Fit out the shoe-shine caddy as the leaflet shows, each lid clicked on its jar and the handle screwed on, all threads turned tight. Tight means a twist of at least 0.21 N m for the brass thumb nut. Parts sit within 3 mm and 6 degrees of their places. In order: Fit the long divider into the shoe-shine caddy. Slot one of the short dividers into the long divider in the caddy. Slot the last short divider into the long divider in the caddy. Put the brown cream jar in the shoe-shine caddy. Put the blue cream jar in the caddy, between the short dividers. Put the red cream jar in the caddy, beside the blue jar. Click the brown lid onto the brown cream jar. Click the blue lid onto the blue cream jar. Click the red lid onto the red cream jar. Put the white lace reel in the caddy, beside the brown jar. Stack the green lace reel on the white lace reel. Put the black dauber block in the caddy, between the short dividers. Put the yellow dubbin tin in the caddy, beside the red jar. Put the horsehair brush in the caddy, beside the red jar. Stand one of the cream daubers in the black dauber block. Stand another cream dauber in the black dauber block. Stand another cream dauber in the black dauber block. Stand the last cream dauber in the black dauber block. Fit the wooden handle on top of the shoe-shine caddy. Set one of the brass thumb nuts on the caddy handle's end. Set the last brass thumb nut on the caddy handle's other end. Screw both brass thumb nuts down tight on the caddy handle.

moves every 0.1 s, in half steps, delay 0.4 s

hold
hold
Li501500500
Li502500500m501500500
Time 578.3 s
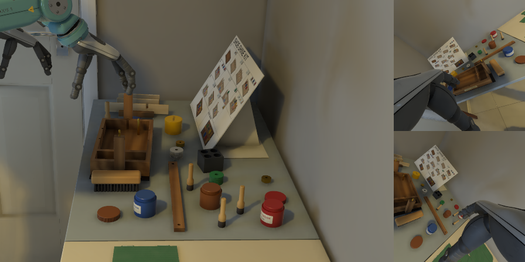C525 R455614548500600500591500542096t515488623i523605624m506606625e378565490 L395630617500600500409500458096t515512623i523394624m506394625e311586647

Li502500500m502500500
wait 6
Ri501500500
Ri502500500m501500500
Rm502500500
Rm502500500
hold
Ri501500500
hold
hold
Le512500516
Le530496543
Le546492558
Le552488558
Le554484554
Le556480550
Le558476546
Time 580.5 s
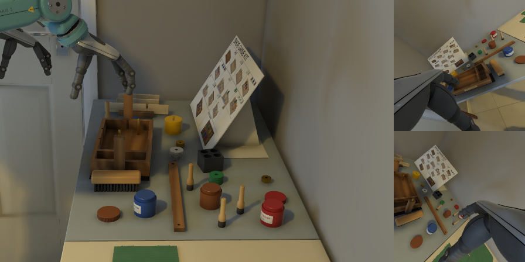C525 R454614548500600500591500542096t515488623i524605624m506606625e378565490 L395630616500600500409500458096t515512623i523394624m506394625e314586651

Le543480533
hold
hold
hold
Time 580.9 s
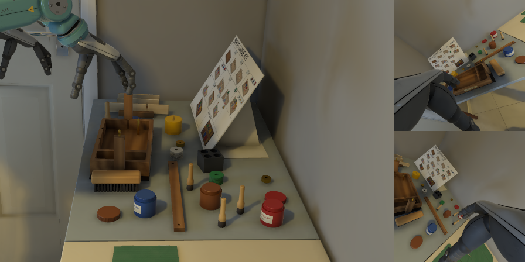C525 R455614548500600500591500542096t515488623i524605624m506606625e378565490 L395630617500600500409501458096t515512623i523394624m506394625e325583663

L498494524500492500500
L497488552500482500500t500498501i500506501m500503500
L495482579500474500500t500492501i500511501m500508500e480494540
L493478596500468500500t500488501i501514501m500512500e479490549
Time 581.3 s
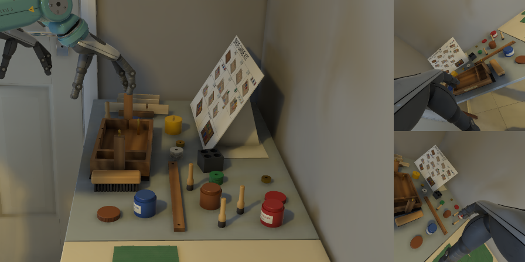C525 R455614548500600500591500542096t515488623i524605624m506606625e378565490 L395630617500600500409500458096t515512623i523394624m506394625e331580667

L494474605500466500500t500487501i501512500m500512500e476486548
L493474606501466502500i500511500m500512500e475486547
L493476606501464502500i500511500m500512500e477484543
L494476605500464500500t500497498i500511500m500512500e479484541
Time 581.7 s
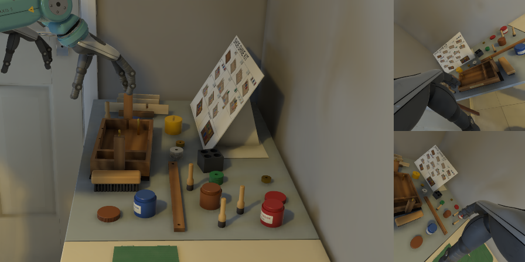C525 R455614548500600500591500542096t515488623i524605624m506606625e378565490 L394628626500600500415500448096t515510624i523401625m506397625e328580672

L494474605502464499500t500493499i500512500m500512500e479482539
L492474604503466500500t500490500i500512500m500512500e481480537
L492476604501466502500t500489500i500511500m500512500e482478536
L493476606500464500500t500489500i500506500m500510500e485478534
